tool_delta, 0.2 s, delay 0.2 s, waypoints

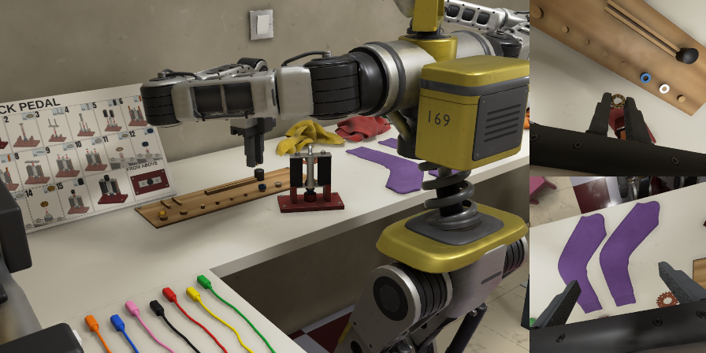R 383 295 1378, 0 100 0, -82 0 -57, 110. L -36 419 1213, 0 100 0, 62 0 78, 19. Base. Camera 1347, -1 36 93, 100 3 0

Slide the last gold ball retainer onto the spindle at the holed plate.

R500500500 L459521466500499501496 B500500500
